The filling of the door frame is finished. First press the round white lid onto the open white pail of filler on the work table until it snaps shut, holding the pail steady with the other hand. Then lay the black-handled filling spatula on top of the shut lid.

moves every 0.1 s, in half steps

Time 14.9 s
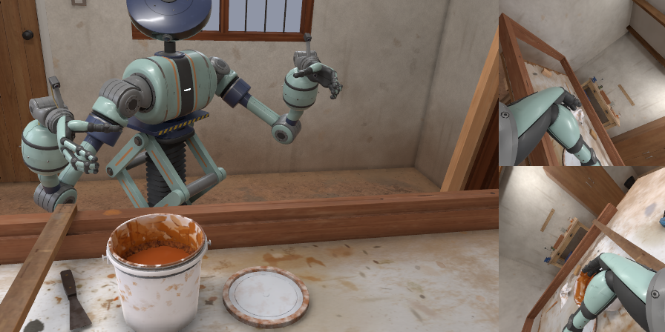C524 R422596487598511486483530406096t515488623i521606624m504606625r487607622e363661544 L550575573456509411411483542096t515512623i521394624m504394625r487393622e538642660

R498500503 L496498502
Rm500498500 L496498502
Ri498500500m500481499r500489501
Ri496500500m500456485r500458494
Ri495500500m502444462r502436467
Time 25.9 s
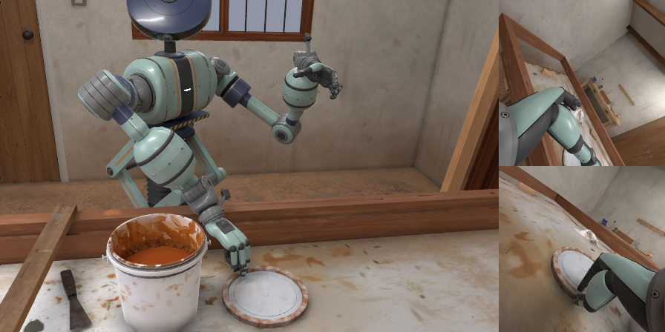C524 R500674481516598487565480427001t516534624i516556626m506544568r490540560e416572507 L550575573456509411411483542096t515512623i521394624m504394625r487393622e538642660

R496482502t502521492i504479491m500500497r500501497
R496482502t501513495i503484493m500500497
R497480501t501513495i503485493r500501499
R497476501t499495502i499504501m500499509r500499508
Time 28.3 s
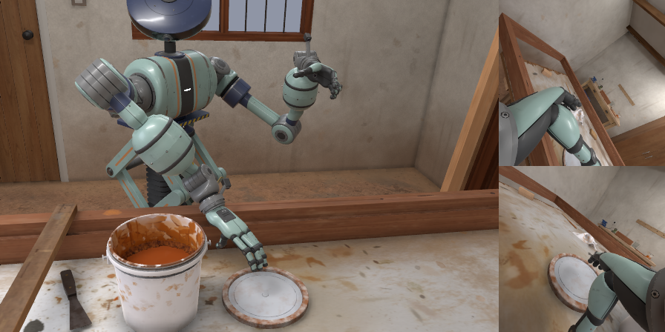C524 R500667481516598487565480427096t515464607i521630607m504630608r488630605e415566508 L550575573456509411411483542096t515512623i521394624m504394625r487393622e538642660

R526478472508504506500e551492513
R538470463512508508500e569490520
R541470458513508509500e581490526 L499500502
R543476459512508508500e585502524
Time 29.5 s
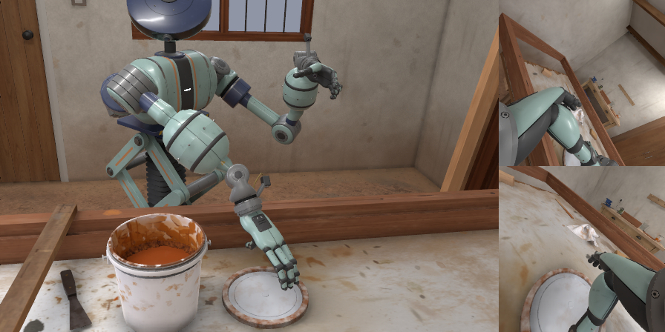C524 R517660464505600503559500419096t515464606i521630607m504630608r488630605e431569512 L550575573456509411411483542096t515512623i521394624m504394625r487393622e538642660

hold
R497500505
R497500505
hold
hold
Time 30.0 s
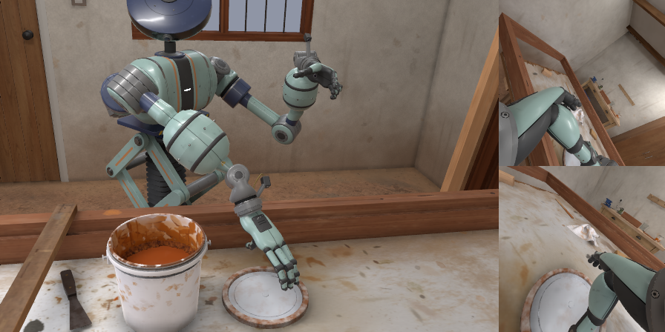C524 R517660464505600503559500419096t515464606i521630607m504630608r488630605e431569512 L550575573456509411411483542096t515512623i521394624m504394625r487393622e538642660

hold
R497504505 L496502502
R497516505e520542499 L496516502e498518496
R495532504e518560498 L498532503e499536497
R495546504e518570498 L499544502e499548497
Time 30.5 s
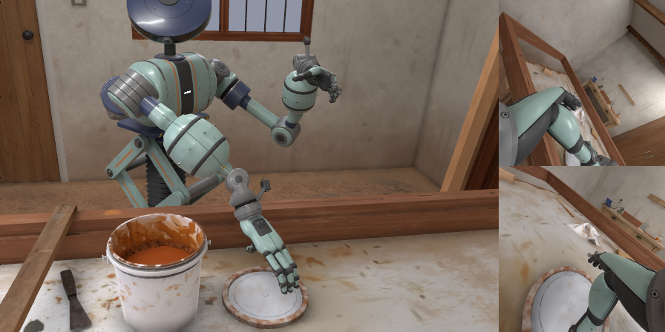C524 R517664464504600503559500419096t515464606i521630607m504630608r488630605e431573511 L550579573456509411411483542096t515512623i521394624m504394625r487393622e538646660

R498544503e520568499 L497544501e498546496
R498536503e519564501 L497538501e498542496
R495524504e517552500 L496524502e501530496
hold
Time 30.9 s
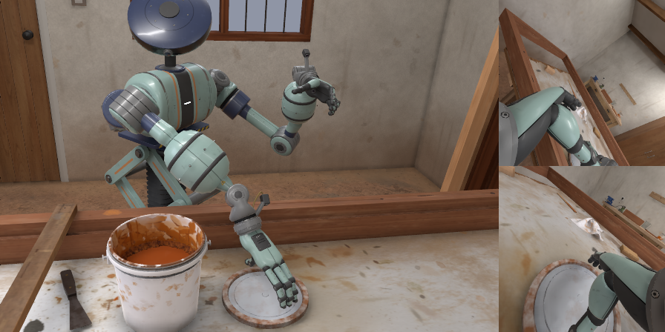C524 R517673464504600503559500419096t515464606i521630607m504630608r488630605e431582511 L550588573456509411411483542096t515512623i521394624m504394625r487393622e538654660

hold
hold
hold
hold
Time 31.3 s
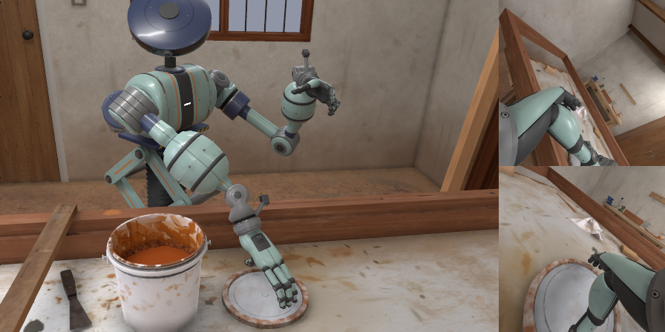C524 R517672464505600503559500419096t515464606i521630607m504630608r488630605e431582511 L550588573456509411411483542096t515512623i521394624m504394625r487393622e538654660

R496502502503508492500t500502502i500497502m500497502r500497503e506532492
R494504501508514484500t500504505i500495505m500495505r500495504
R493508500511518481500r500495505e497538486
R494508501508516484500t500504504i500496504m500496504r500495504 L497498501
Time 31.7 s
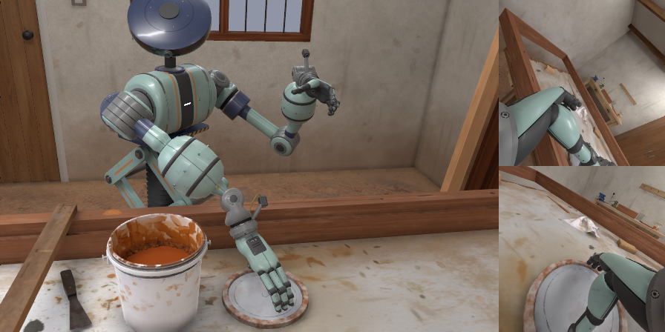C524 R518673464514599507552499414096t515467610i521626611m504626612r488626608e428584509 L550588573456509411411483542096t515512623i521394624m504394625r487393622e538654660

R495512504504510491500t500504503i500496503m500496503
R497514505t500502501i500498501m500499500
R497512505t500504502i500496502m500498501e531520504
R495510504t500498499i500499501e532514507
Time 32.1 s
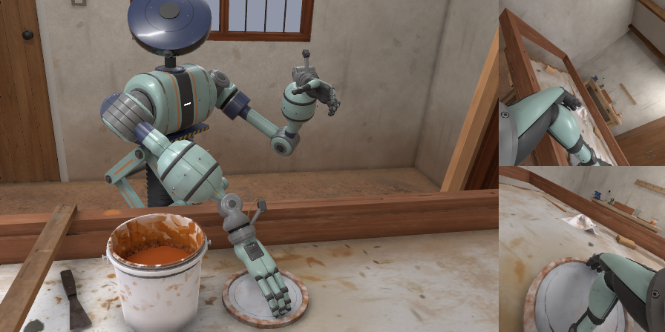C524 R518676464518598509548499412096t515471613i521622613m504623614r488623611e428586509 L550588573456509411411483542096t515512623i521394624m504394625r487393622e538654660

R497506505t500501500i500501500m499500500e532514507
R497506505t500505503i500497502m500498501e528518505
R494506505t500510505i500494503m500497501e525520502
Rt500510505m500496502e521520502
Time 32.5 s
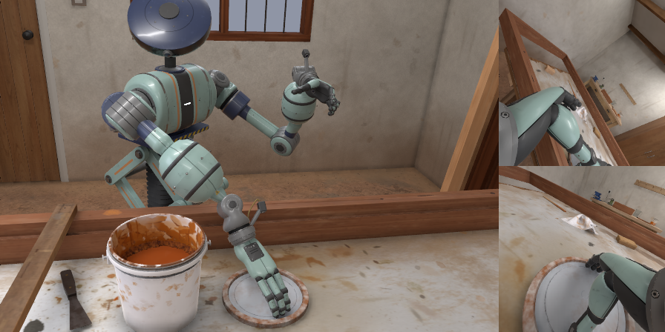C524 R517677464518598508548499412096t516474615i521618616m505622614r488623611e430585510 L550588573456509411411483542096t515512623i521394624m504394625r487393622e538654660

Ri500496502
Rt500506503i500499500
Rt500504502i500501499m500497501
R496508502t499500500i500504498m499500500r500501499
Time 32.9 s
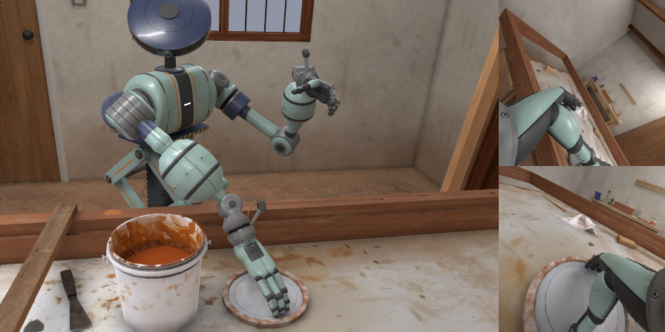C524 R517677464518598508548499412096t516475615i521616616m505621615r488623611e430585510 L550588573456509411411483542096t515512623i521394624m504394625r487393622e538654660

R495510504t499494496i500509495m500504497r500504497
R497512505t499491494i500511493m499507495r500506495
Rt499492494i500509494m500508495
Rt499492493i500505496m500504497r499506495
